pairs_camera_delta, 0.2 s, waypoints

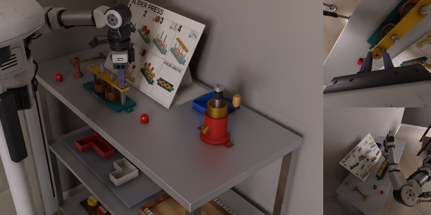R -130 -84 1387, 0 86 51, -8 -51 86, 28. Base. Camera 745, -1 -85 -52

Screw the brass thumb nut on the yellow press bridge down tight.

position x=+0 y=+0 z=+0 rotation rx=+0.0 ry=+0.4 rz=+0.3 grip=+12
